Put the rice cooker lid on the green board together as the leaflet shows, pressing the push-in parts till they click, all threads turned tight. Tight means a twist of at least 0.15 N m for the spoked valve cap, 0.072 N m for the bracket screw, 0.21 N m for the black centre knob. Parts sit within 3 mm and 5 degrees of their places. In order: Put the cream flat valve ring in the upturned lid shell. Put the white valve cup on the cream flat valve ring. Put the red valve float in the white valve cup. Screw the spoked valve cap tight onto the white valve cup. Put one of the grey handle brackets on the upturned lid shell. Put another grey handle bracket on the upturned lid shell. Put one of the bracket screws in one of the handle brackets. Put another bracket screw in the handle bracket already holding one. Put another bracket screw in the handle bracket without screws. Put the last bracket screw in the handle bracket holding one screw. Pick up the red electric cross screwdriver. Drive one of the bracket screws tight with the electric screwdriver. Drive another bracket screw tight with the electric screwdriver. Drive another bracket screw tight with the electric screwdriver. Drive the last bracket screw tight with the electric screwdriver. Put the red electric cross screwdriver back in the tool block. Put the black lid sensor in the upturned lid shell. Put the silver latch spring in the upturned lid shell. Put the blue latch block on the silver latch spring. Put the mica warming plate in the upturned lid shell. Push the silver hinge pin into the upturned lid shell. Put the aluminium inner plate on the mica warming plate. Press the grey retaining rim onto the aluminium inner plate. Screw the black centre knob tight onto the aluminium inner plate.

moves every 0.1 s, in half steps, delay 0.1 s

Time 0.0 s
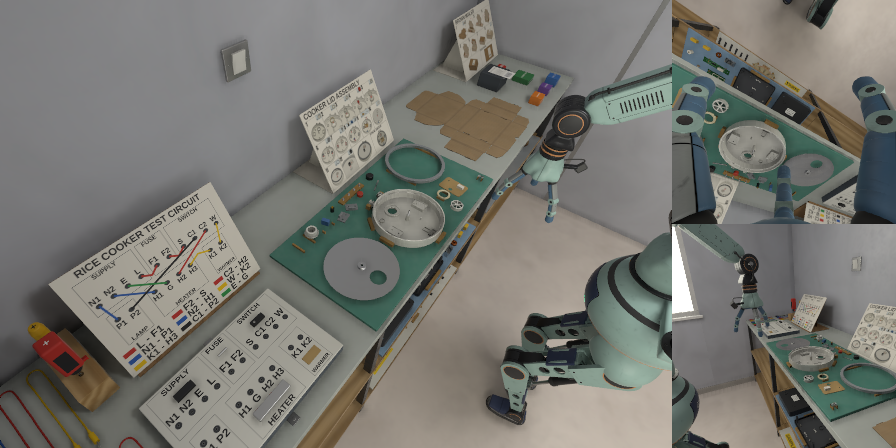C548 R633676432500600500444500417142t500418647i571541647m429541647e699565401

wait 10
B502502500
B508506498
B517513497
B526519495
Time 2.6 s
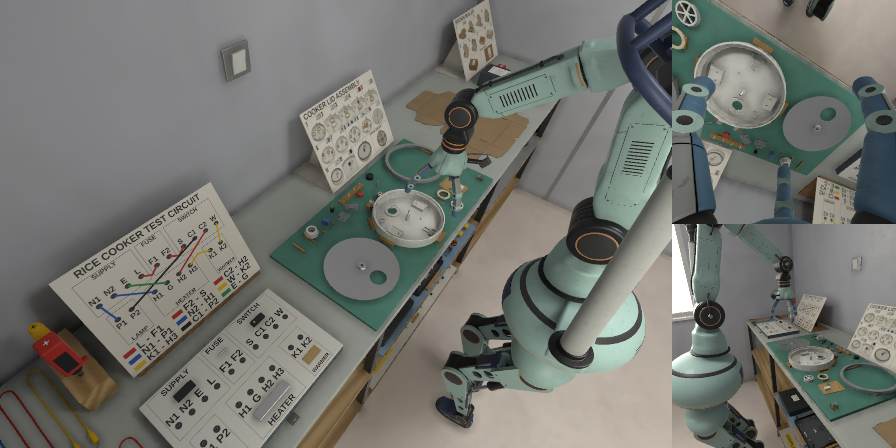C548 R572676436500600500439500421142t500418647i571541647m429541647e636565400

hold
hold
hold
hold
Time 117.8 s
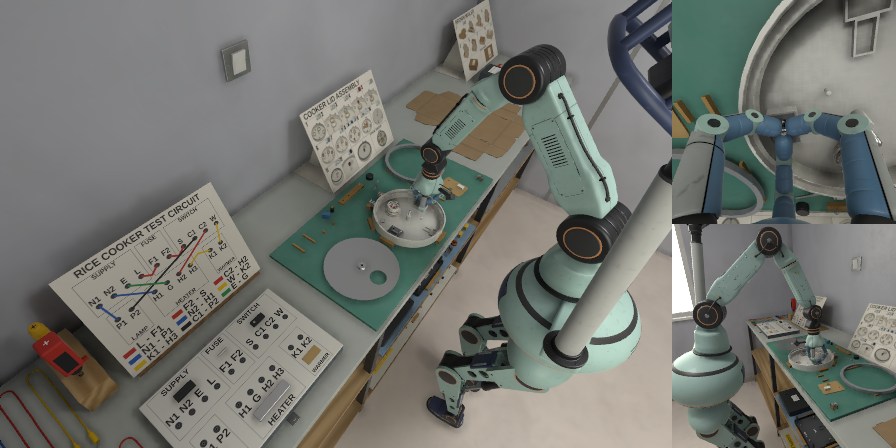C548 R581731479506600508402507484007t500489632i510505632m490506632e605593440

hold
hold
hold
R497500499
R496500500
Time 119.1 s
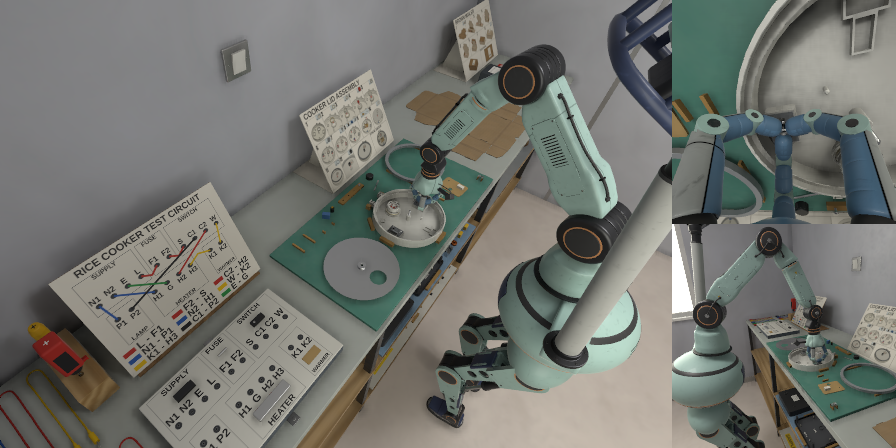C548 R580731479506600508402507484007t500489632i510505632m490506632e605593440

R500506500
R500506500
R500504500
hold
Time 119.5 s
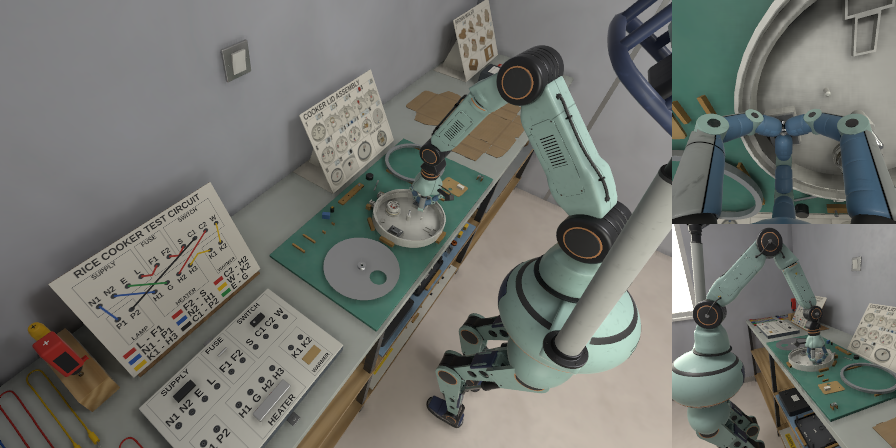C548 R580732479506600508402507484007t500489632i510505632m490506632e604594441

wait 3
Rt500499500i501501500m499501500
Rt500498500i502501500m498501500
hold
Ri502501500m499500500
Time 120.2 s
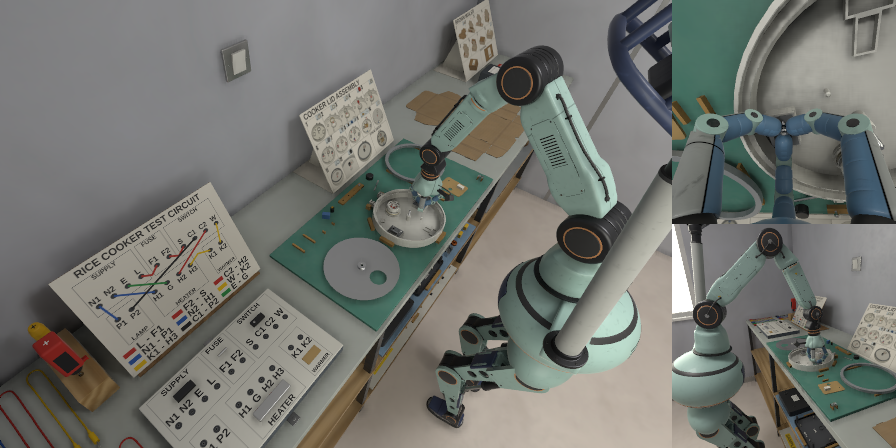C548 R580732479506600508402507484010t500487632i511506632m488506632e604594441

Ri501501500
R500498500
R500488500t500499501
R500472500m500501501
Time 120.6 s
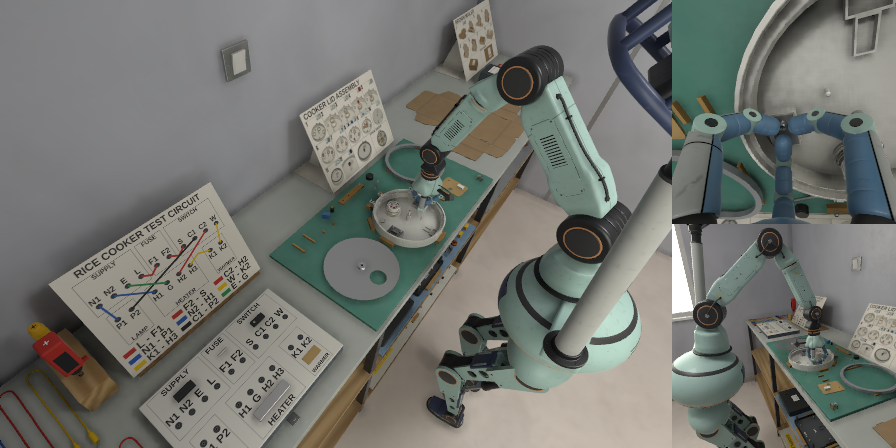C548 R580731479505600508402507484011t500487632i512507632m488506632e605593440

R495448503500502500500
R484434508500506500500t500498500i502501500m498502500
R451446523499514503500m498501500
R418470538496524505500
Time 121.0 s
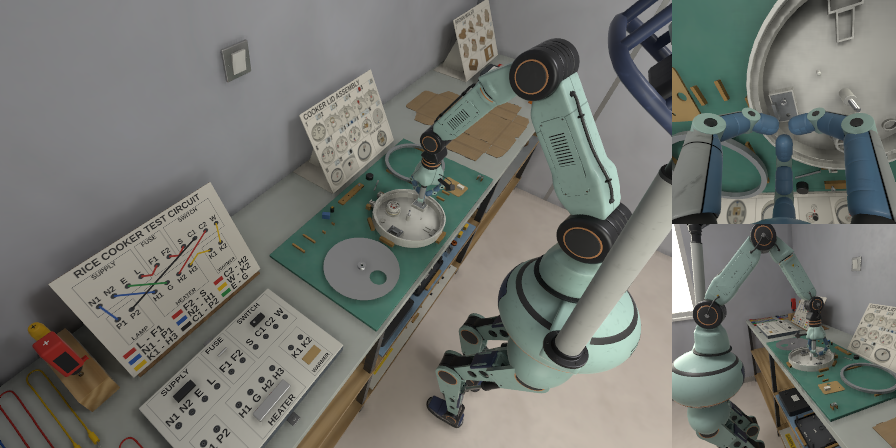C548 R575719482505600508401506489015t500485633i513507632m487508632e607588436

R399488548496530505500i501501500
R392498553496532505500
R390500553497532506500
R388500553497532506500
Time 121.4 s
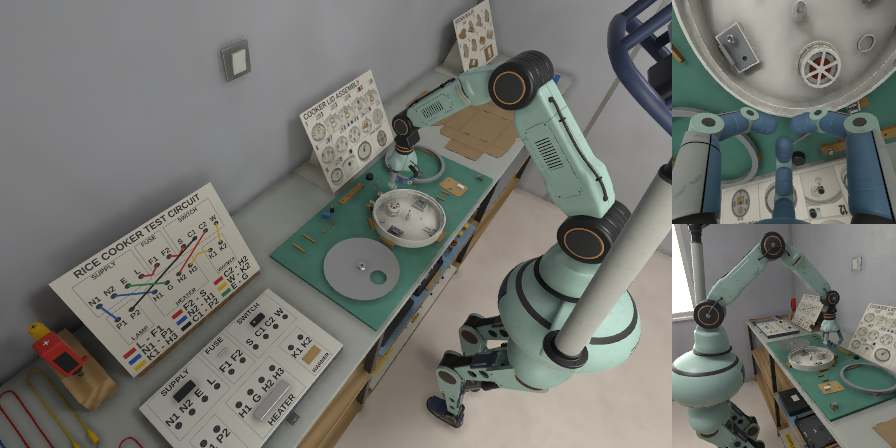C548 R552718493503600503401503513016t500484632i514508632m486508633e598600442

R393502553497532506500
R398506551496530505500
R421524539497524504500
R446542526500516504500
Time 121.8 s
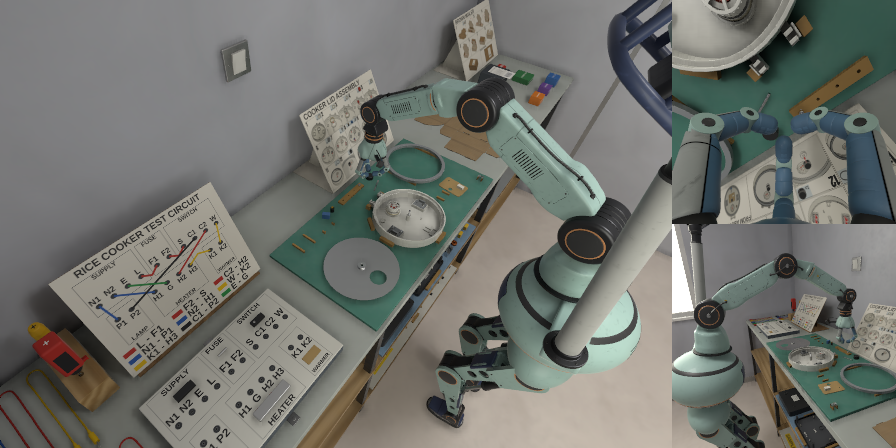C548 R530720503502600499406502534016t500484632i514508632m486508633e588621449

R472542515502508504500
R489532506
R499516503501500502500
R500506500
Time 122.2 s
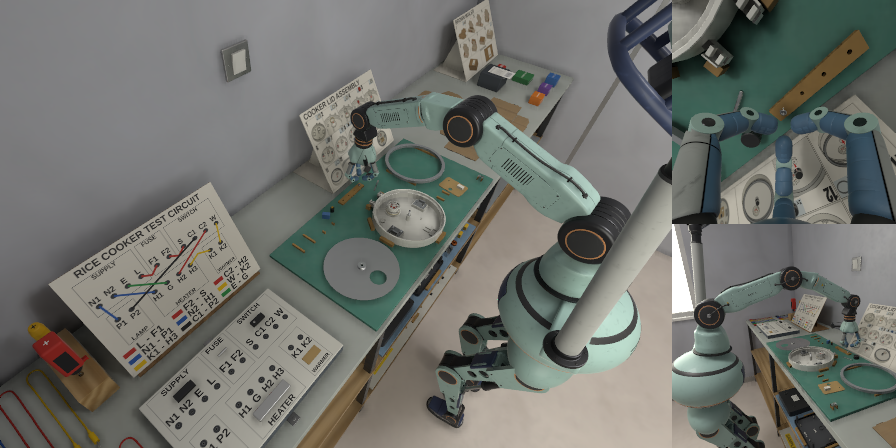C548 R527727504500600500408500538016t500484632i514508632m486508633e585629451

hold
R500500500
R501502502
R501510502
R501520502
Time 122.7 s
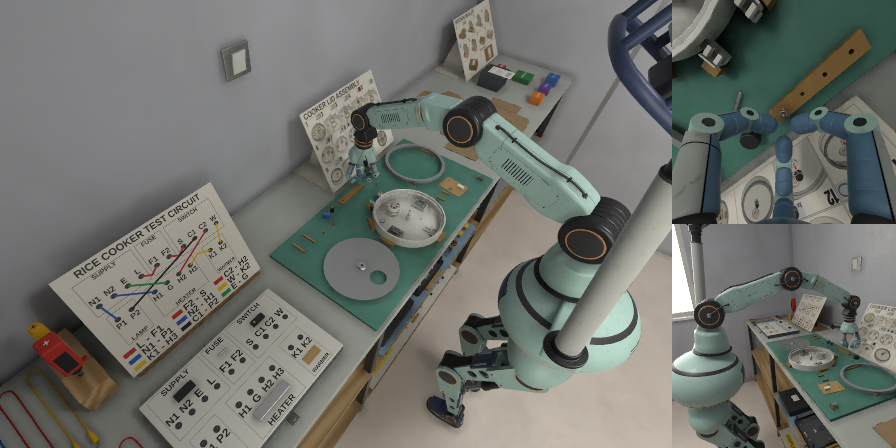C548 R527728505500600500407500538016t500484632i514508632m486508633e585630451

R500528500
R500532500
R500528500
R500520500
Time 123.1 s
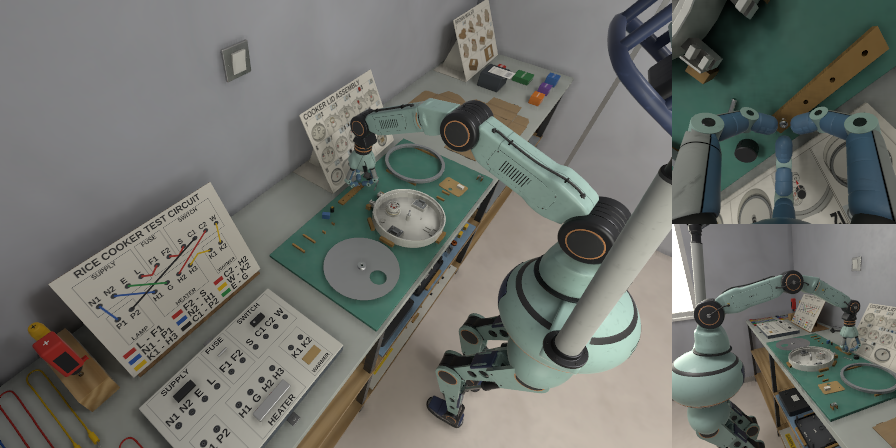C548 R527734505500600500407500538016t500484632i514508632m486508633e584634452

R500512500
R500506500
hold
hold
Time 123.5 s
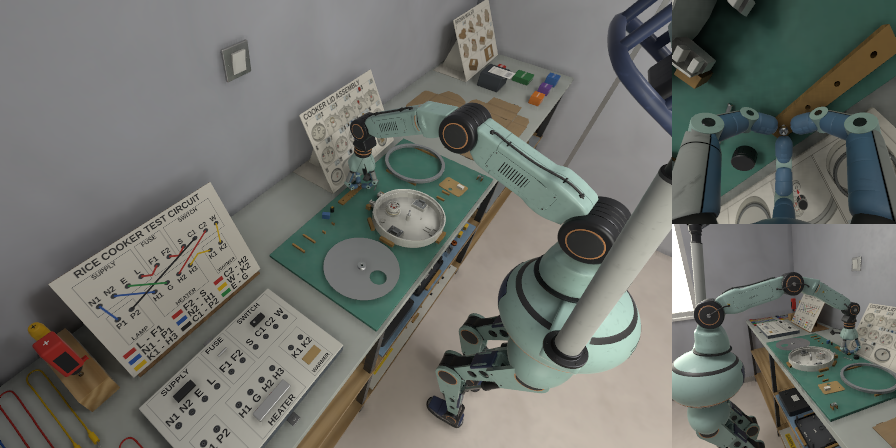C548 R527736505500600500407500538016t500484632i514508632m486508633e584635452

Rt500505500i496498500m504498500
hold
Rt500505500i496498500m504497500
Rt500504500i496497500m504497500
Rt500504500i496497500m504497500
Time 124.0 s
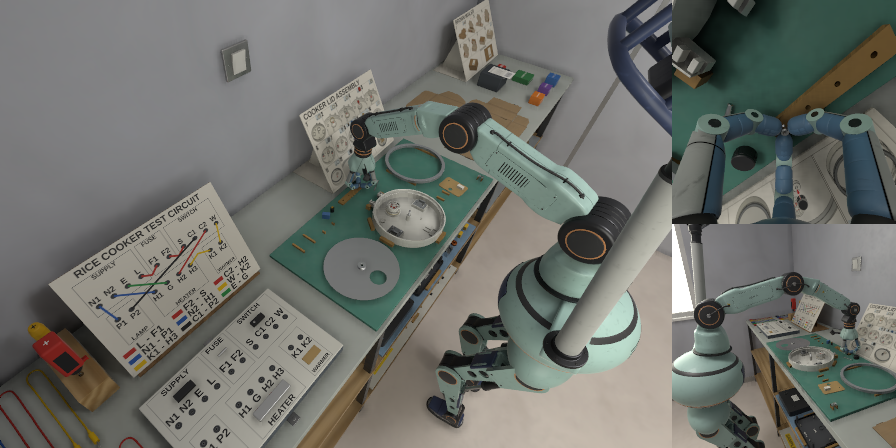C548 R527736505500600500407500538007t500490633i510506633m490506633e584635452

Rt500500499i499499499m502499499
Ri499500498
hold
hold
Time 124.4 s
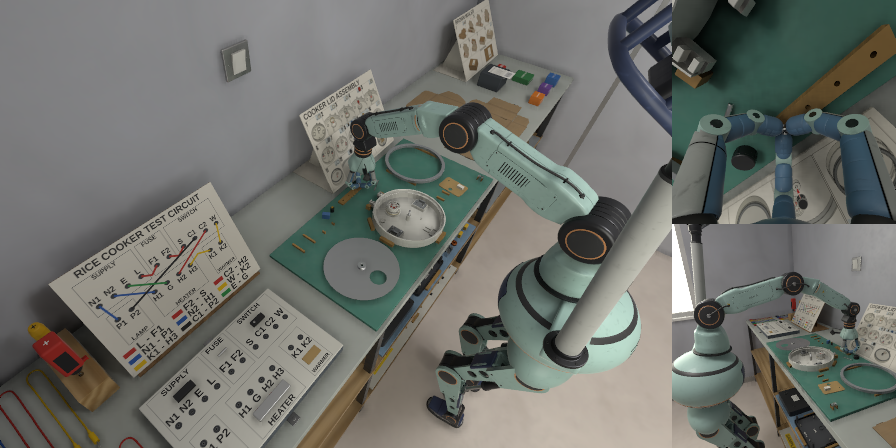C548 R527736505500600500407500538007t500489632i510506633m490505633e584635452

Rm501500499
Rt500501500
R500498500
R500488500
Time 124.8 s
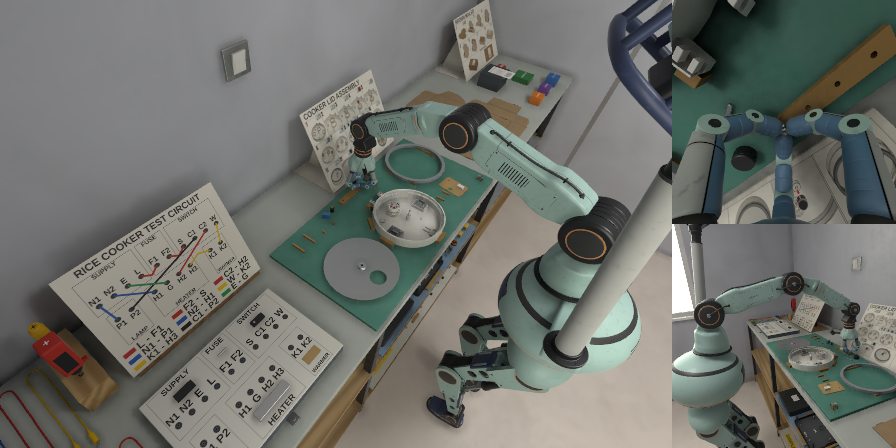C548 R527735505500600500407500538007t500489632i510506632m490505633e584634452

R500476500
R500466500
R502462499
R504458498
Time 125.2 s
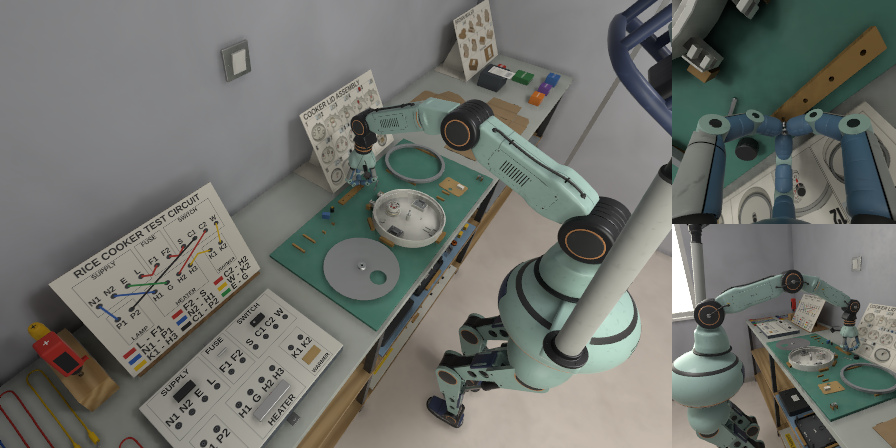C548 R527728505500600500407500538007t500489632i510506632m490505633e585630451

R509460495
R519462493
R533468485501500497500
R557480475503502496500i499499500
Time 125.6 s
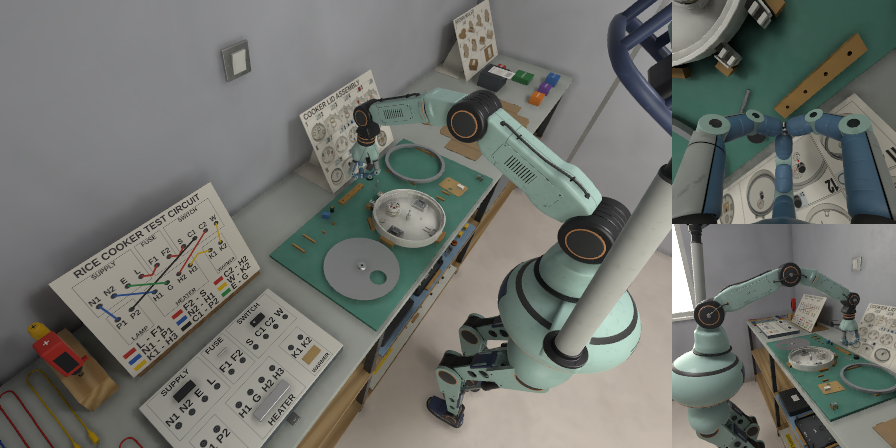C548 R530721503500600500407500538007t500489632i510506632m490505633e588620449

R578490464503502496500
R597496457503502496500
R607498454504502495500
R608500453504502495500
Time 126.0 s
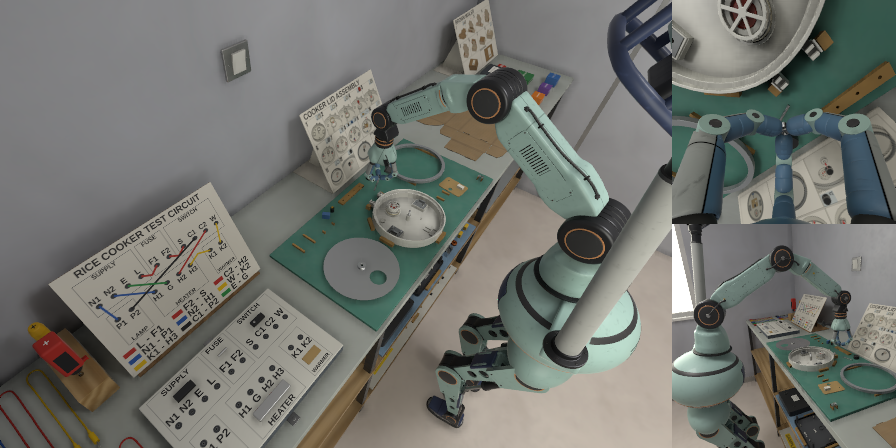C548 R548719495502600503408501539007t500489632i510506633m490506633e597602443

R608502451503502496500m501499499
R597508457503502496500
R578516464503502496500
R553534477
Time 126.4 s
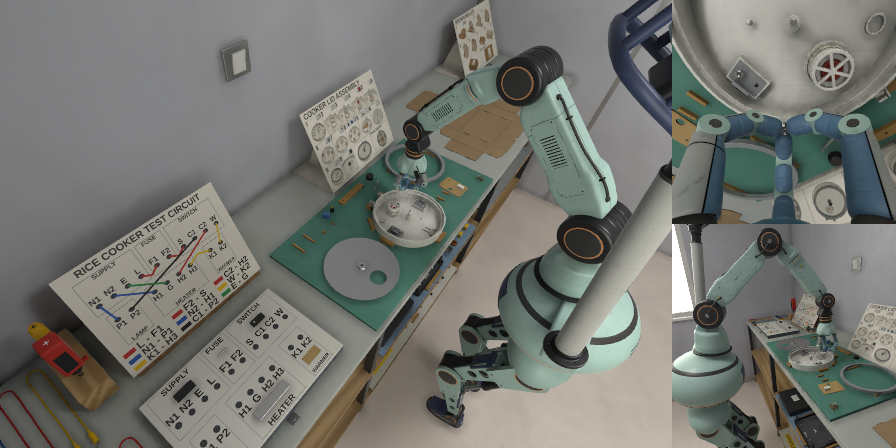C548 R572721485504600507409501541007t500489632i510506633m490505633e606591439

R529546487501500497500
R512542496
R502532499499500498500
R500516500
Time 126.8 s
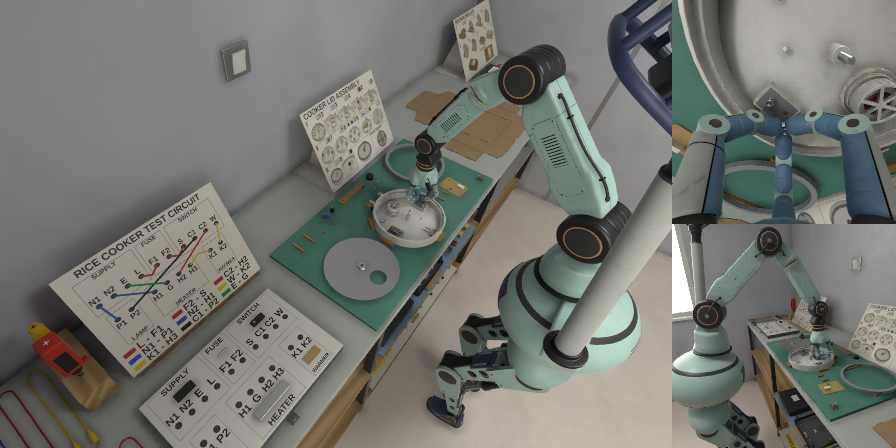C548 R576729483505600507409502541007t500489632i510506633m490505633e604595442

hold
R500500500
hold
Ri499499499
hold
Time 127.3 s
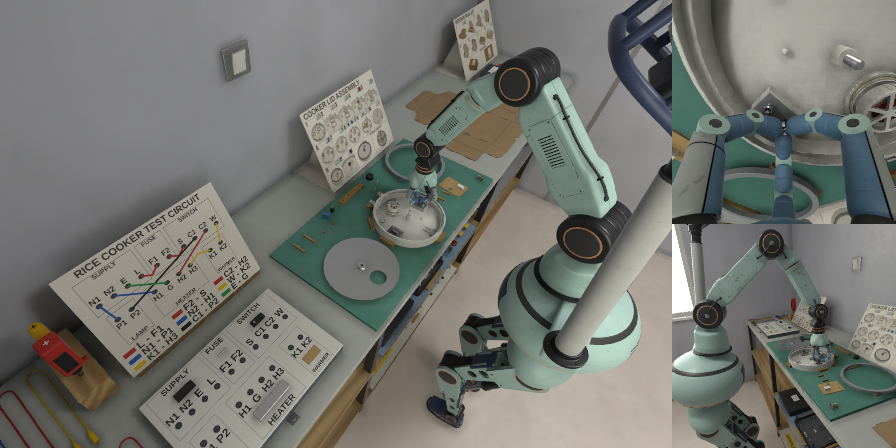C548 R576730483505600507409502541007t500489632i510506633m490505633e604595442

hold
hold
R499502498
R498504496i498500499
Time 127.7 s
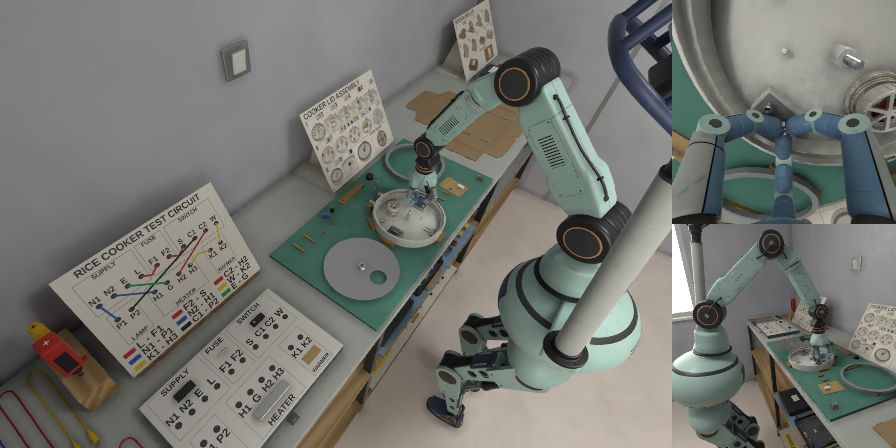C548 R576730483505600507409502541007t500489632i511505633m490505633e604595442

R499504498
hold
R500500500
Ri499499499
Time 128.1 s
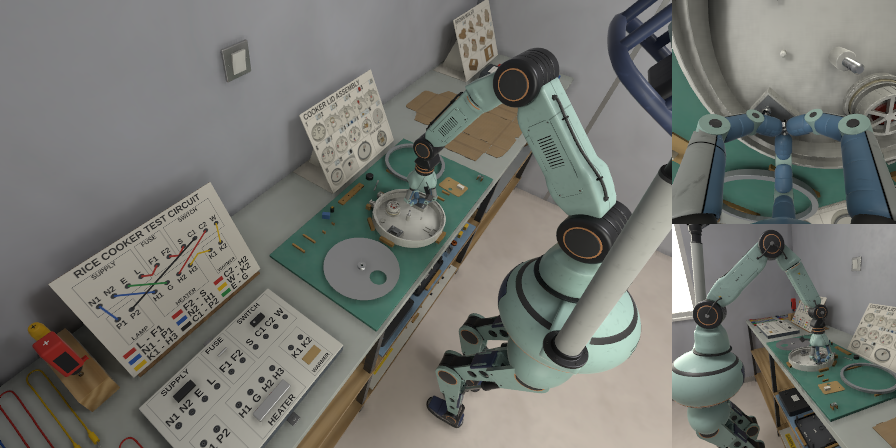C548 R576731483505600507409502541007t500489632i510506633m490505633e603596442

hold
hold
hold
hold
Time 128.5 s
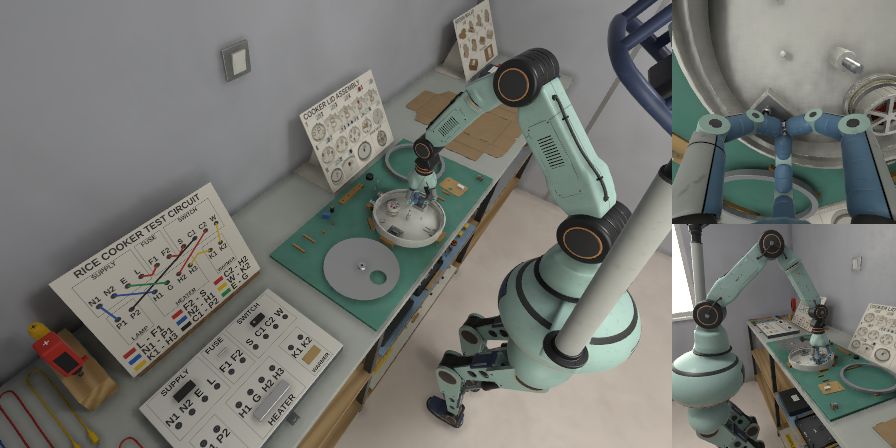C548 R576731483505600507409502541007t500489632i510505632m490505633e603596442

R500502500
R500504500
R500506500
R500506500
hold
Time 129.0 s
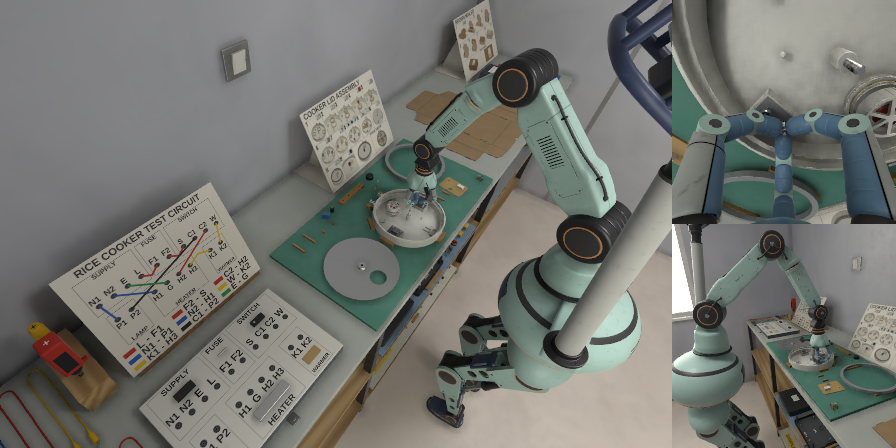C548 R576732483505600506409502541007t500489632i510505632m490505633e603596442

hold
Rm501500500
Ri499500500m501500500
Rt500499500i501501500m499501500
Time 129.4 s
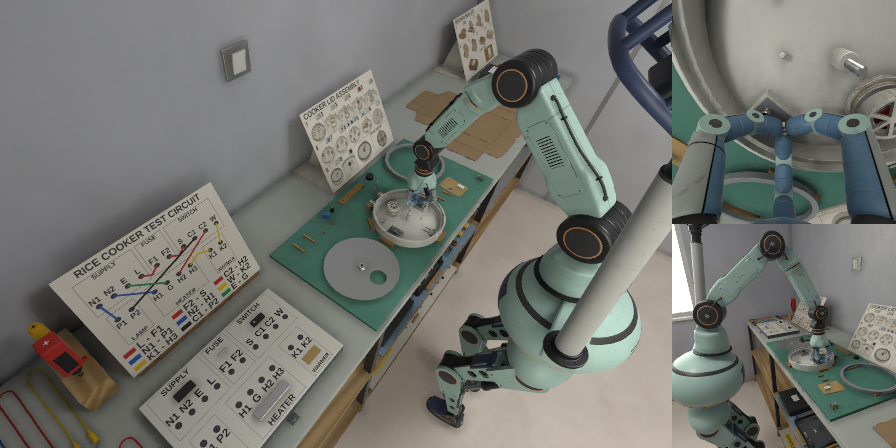C548 R576732483505600507409502541007t500489632i510506633m490505633e603596442

Rt500497500i502501500m498501500
hold
hold
hold
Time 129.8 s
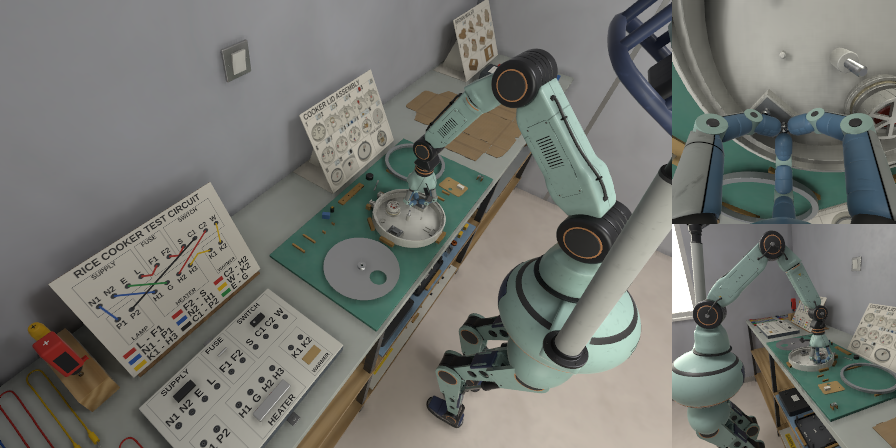C548 R576732483505600507409502541010t500487632i512507633m488506633e603596442

hold
R500490500
R500478500
R500458500498500501500
R500440500496500502500
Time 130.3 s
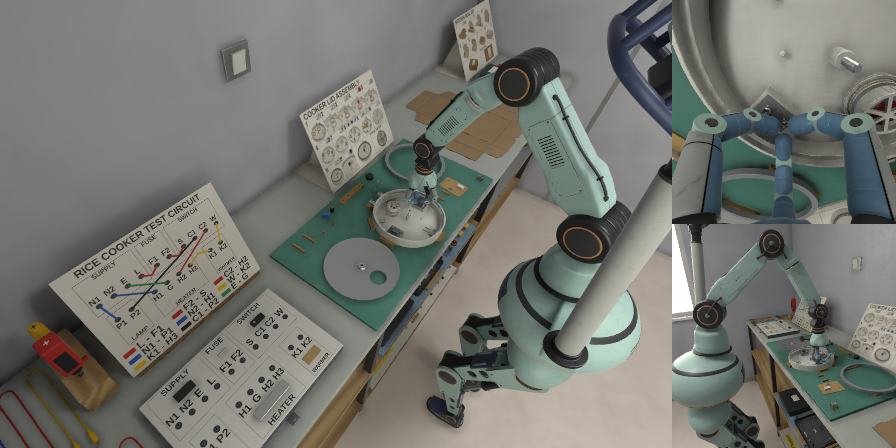C548 R576729483505600506409502541011t500487632i512507633m488506633e605593440

R500436500494500505500
R502440499490500507500
R501456502492500506500m500501500
R500474500495500503500
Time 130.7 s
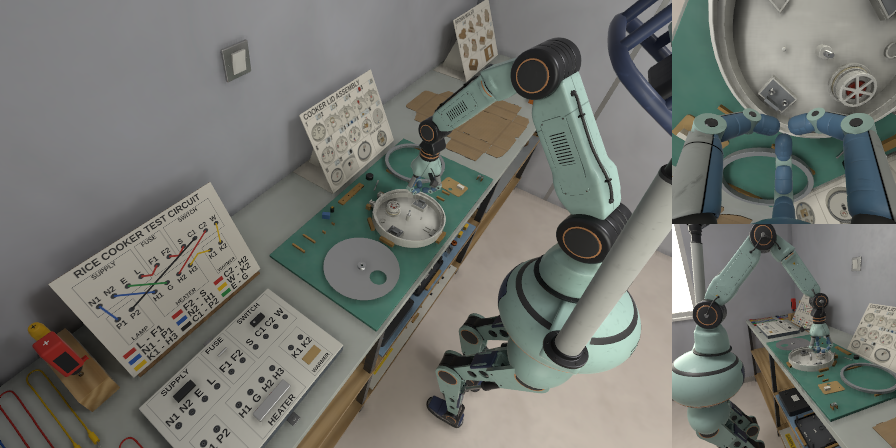C548 R576715483501600502409500541011t500486632i512507633m488506633e611586436

R500488500
hold
hold
Ri500501500m499500500
Rt500492507i507505507m493504506
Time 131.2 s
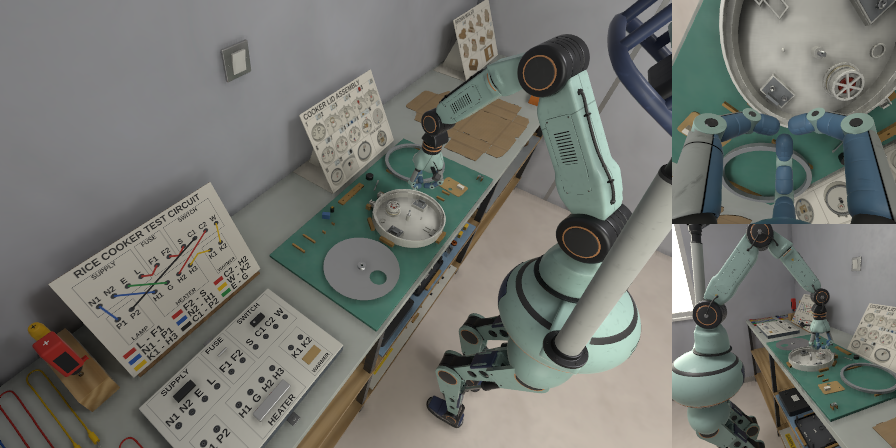C548 R576713483501600500409501541012t500486632i512507633m488507633e611586436

Rt500473515i525515515m475514515
Rt500450516i544526516m456525516
Rt500445507i546526508m454526508
Rt500461500i537521499m463521499
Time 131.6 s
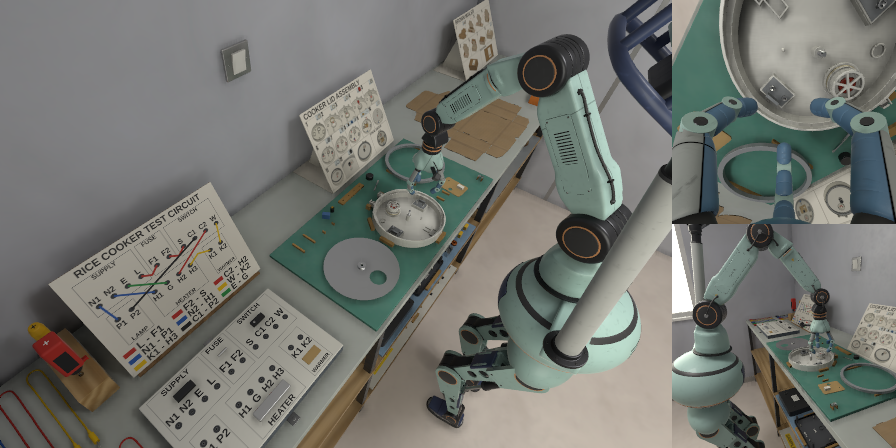C548 R576713483501600500409501541116t500433649i556533650m444532650e611586436

Rt500478496m479512496
Rt500491498
hold
Rt500498500
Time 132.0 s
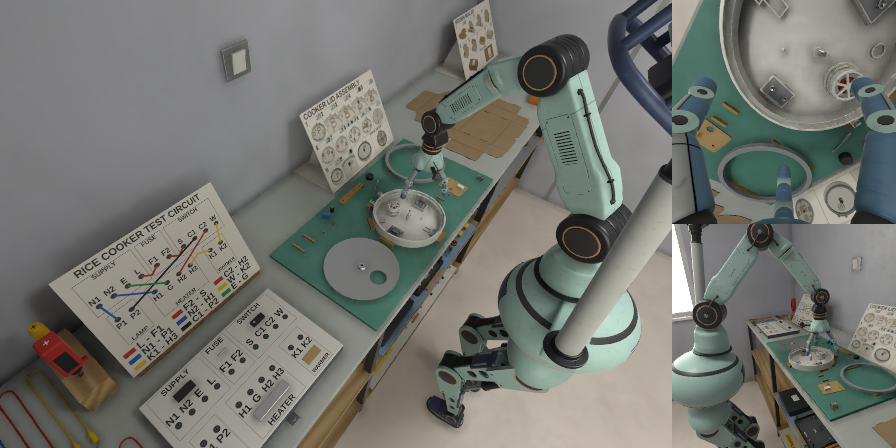C548 R576713483501600500409501541142t500418646i570541647m429541647e611586436

hold
B500502500
B500504500
B500507500
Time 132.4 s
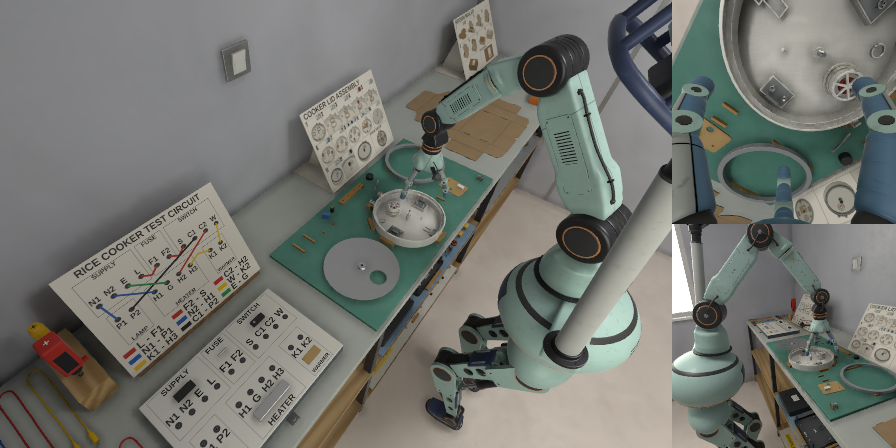C548 R575713482500600500409501541142t500418647i570541646m429541647e611586435

B500510500
B500512500
B500515500
B500518500
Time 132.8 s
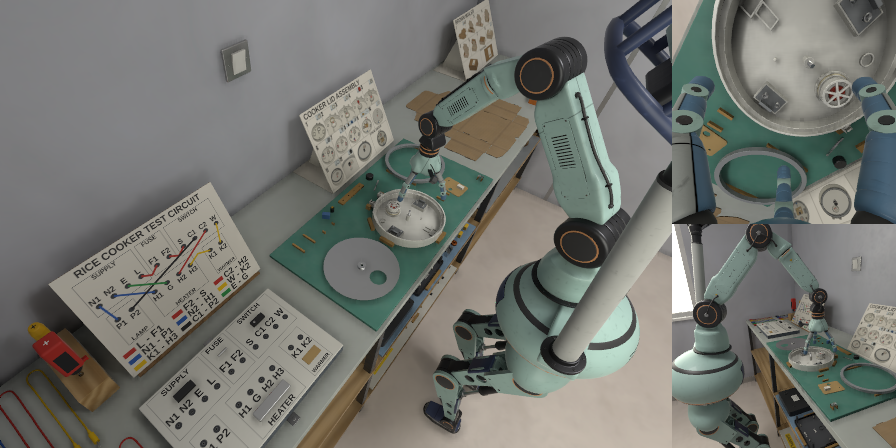C548 R572713477500600500409501541142t500418647i570541646m429541647e608586431

B499520500
B499522500
B500524500
B500526500
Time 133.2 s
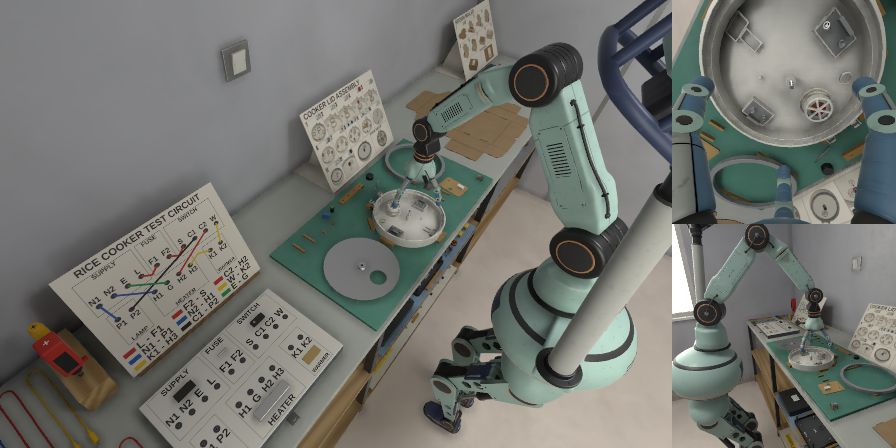C548 R566713469500600500409500541142t500418647i570541646m429541647e602586423

B500528500
B499531500
B499532500
B500534500
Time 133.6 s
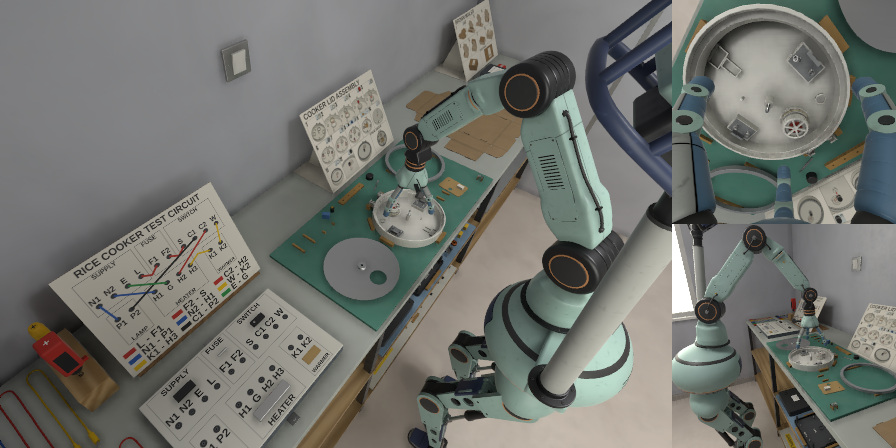C548 R558713458501600500409500541142t500418647i570541646m429541647e594586413

B500535500
B500536500
B499537500
B499538500
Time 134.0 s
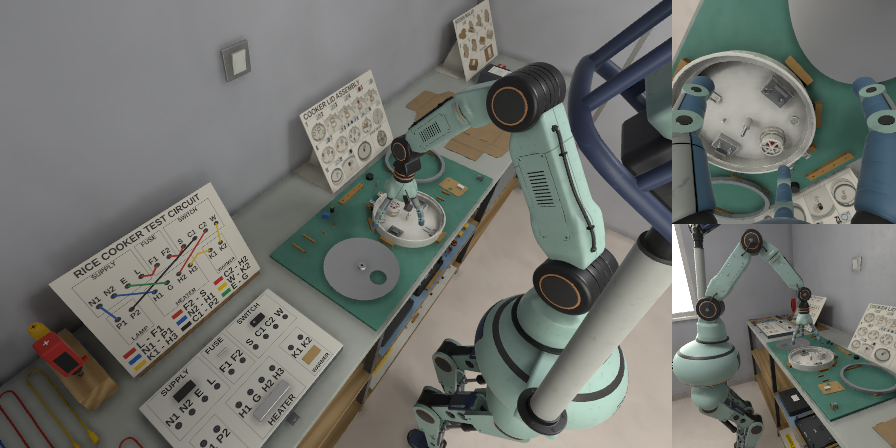C548 R548713445501600500409501541142t500418647i570541646m429541647e584586400

B499539500
B500539500
B500539500
B500540500
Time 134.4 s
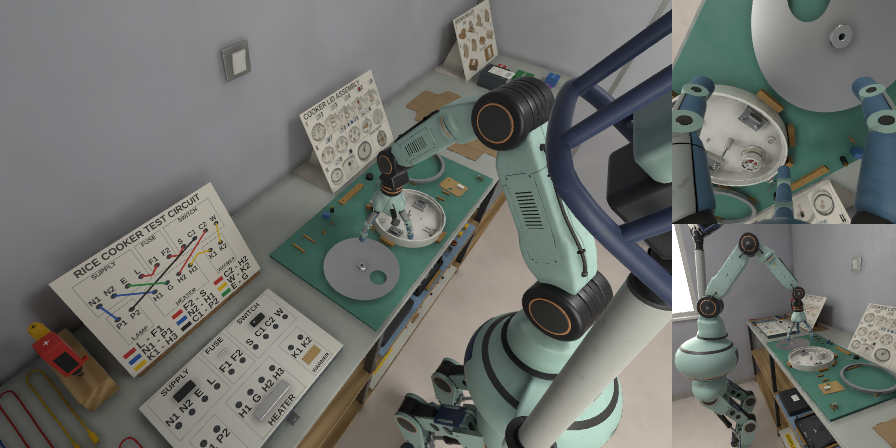C548 R538713433501600500409501541142t500418647i570541646m429541647e573586386

B499539500
B499538500
B499538500
B500537500
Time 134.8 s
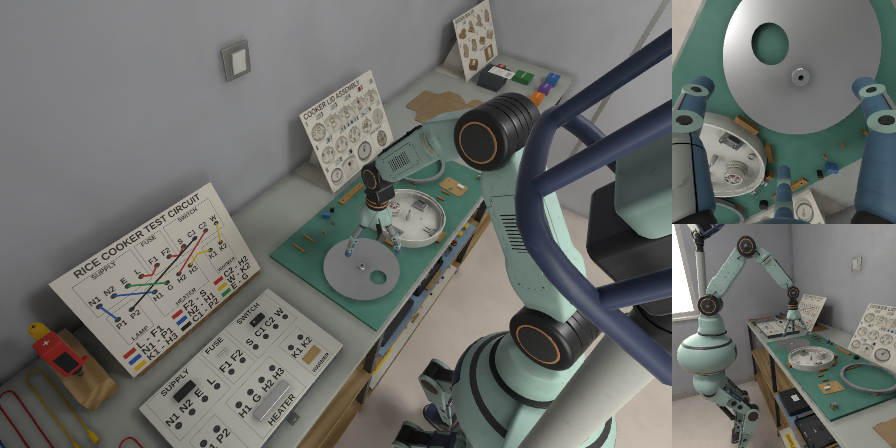C548 R528713420501600500409501541142t500418647i570541646m429541647e563586373

B500537500
B500536500
B499534500
B499533500
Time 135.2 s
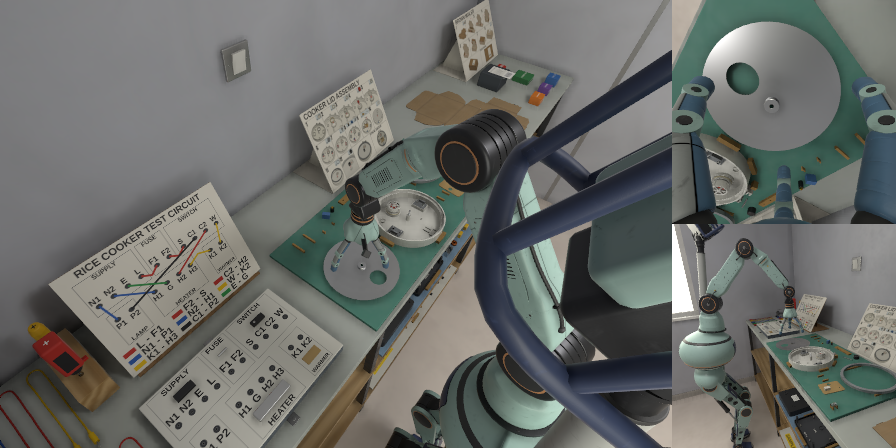C548 R518713407501600500409501541142t500418647i570541646m429541647e553586360

B500531500
B500530500
B500528500
B499526500
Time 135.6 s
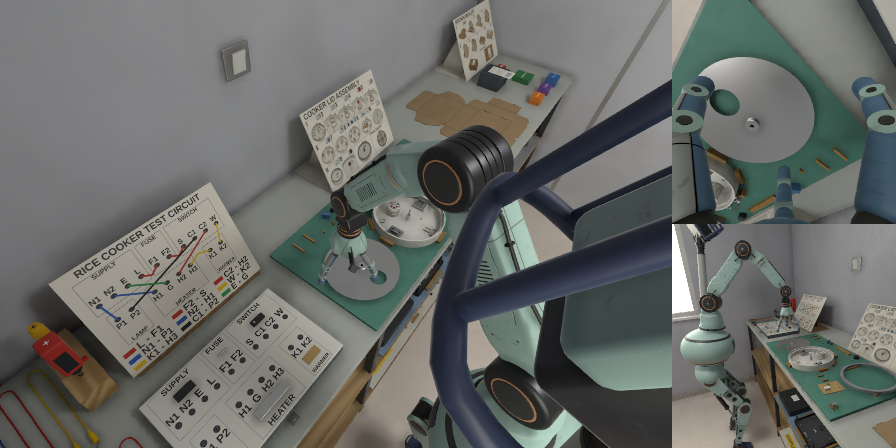C548 R509713395501600500409501541142t500418647i570541646m429541647e545586350

B499523500
B500521500
B500518500
B500517500
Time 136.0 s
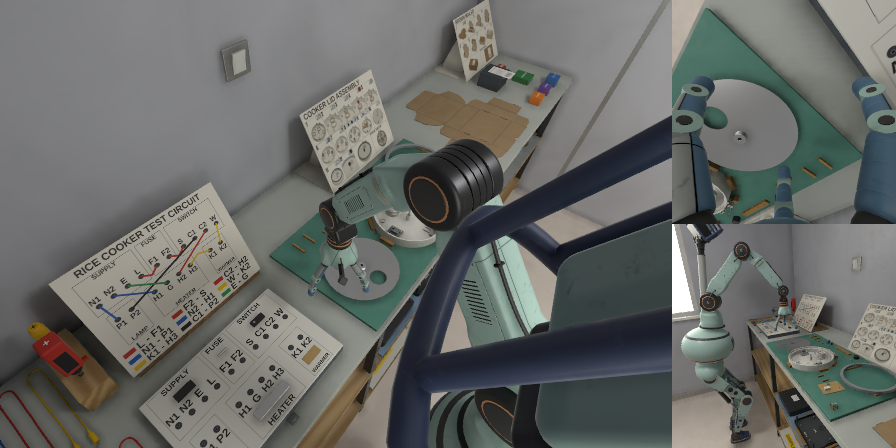C548 R504713388501600500409501541142t500418647i570541646m429541647e540586342

B500514500
B500511500
B500508500
B500506500
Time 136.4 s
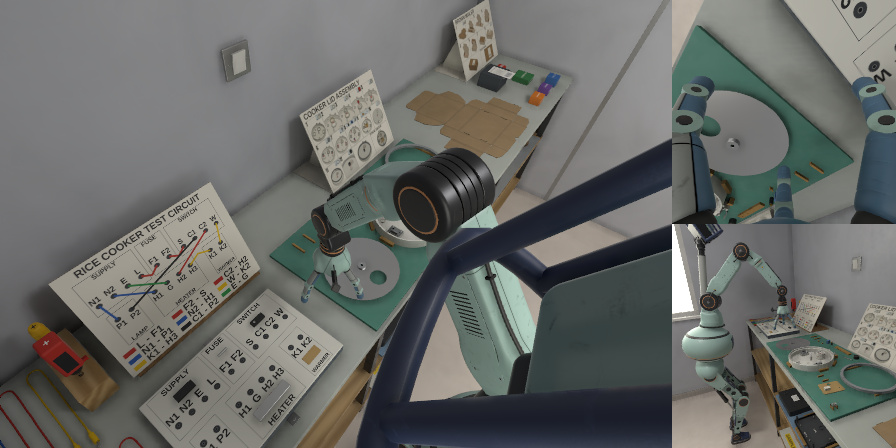C548 R501713385501600500409501541142t500418647i570541646m429541647e536586338

hold
hold
hold
R477502499505500504500t500506500i495497500m505497500
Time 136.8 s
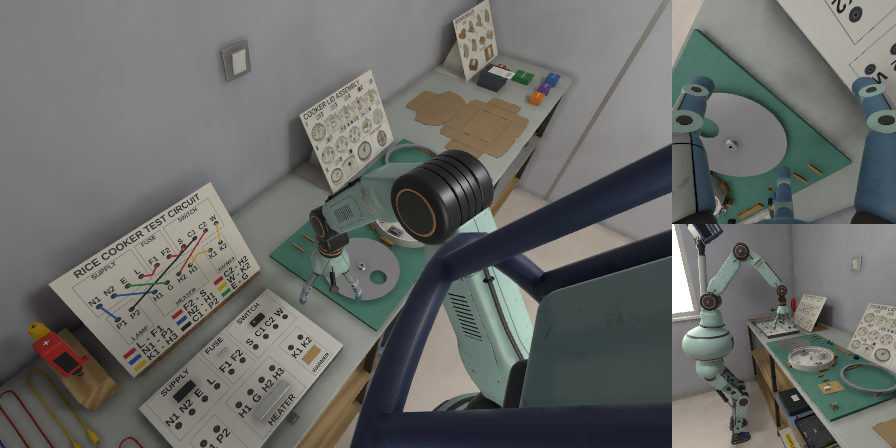C548 R500713385500600500409500541142t500418647i570541647m429541647e536586338

R453502495509502509500t500513500i489494500m510494500
R439502487513502511500i490494500m510494500
R432500481515502515500t500510500i490494500m509495500
R424498474515502519500t500506500i490494500m510495500
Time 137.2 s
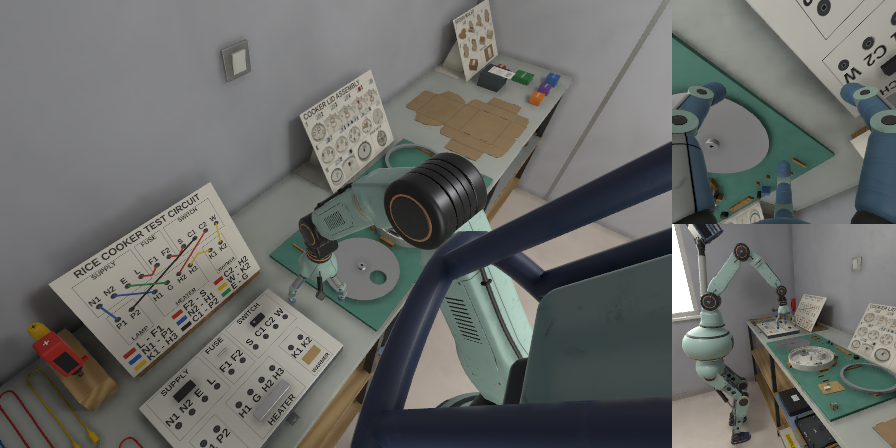C548 R488713382492599509410489541121t500431647i559534647m440534647e533586335

R417494466514502522500t500505500i490494500m510495500
R412490456514502527500t500505500i490494500m510494500
R408486449511504530500t500507500i490494500m509494500
R403482438509508534500t500508500i496498500m509495500
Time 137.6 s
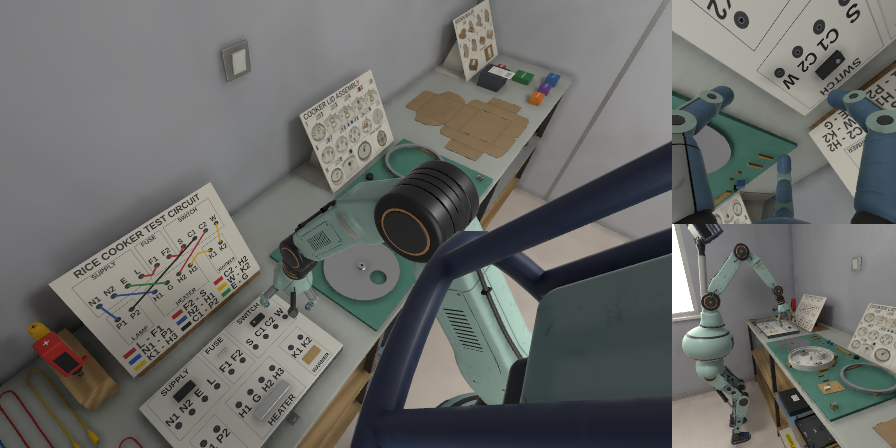C548 R466711372471594520416466542095t500440647i545526647m453527647e529585328

R397476432506512537500t500508500i496498500m504498500
R396470425499518541500t500508500i497499500m503498500
R397466423493524544500t500501500i499499500m501499500
R399462422492528545500t500498500i497498500m504498500
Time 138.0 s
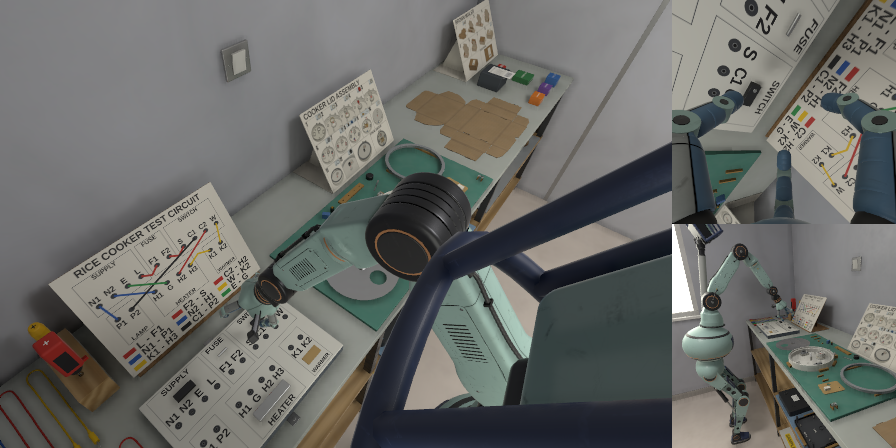C548 R446705359451583525434446552086t500447647i543525647m457525647e525584320

R400456424490530546500t500502500i499499500m501499500
R402454429486532548500t500504500
R407454433483536549500
R413456441479536547500t500500499i499499500m501500500
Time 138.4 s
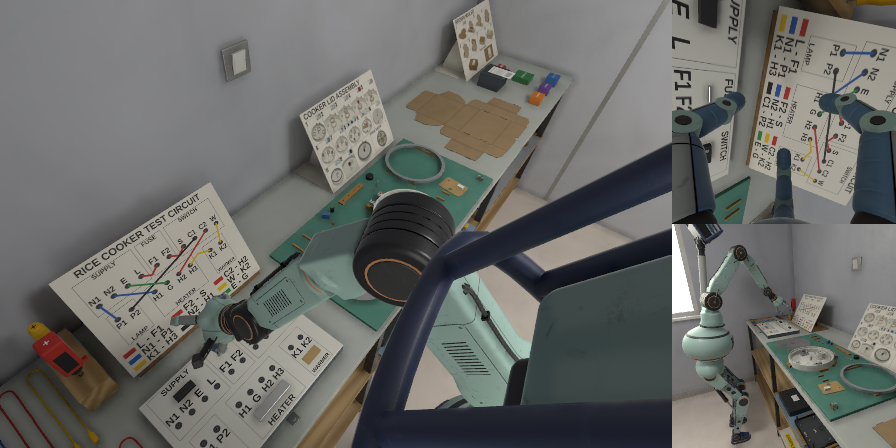C548 R424695343432566532471435570083t500449647i542524647m458524647e519585312

R413458446479538547500t500501500i498499500m502499500
R418462450478538545500i499500500m500500499
R421468451476538544500t500503500i501501500m499501500
R424476454474536541500
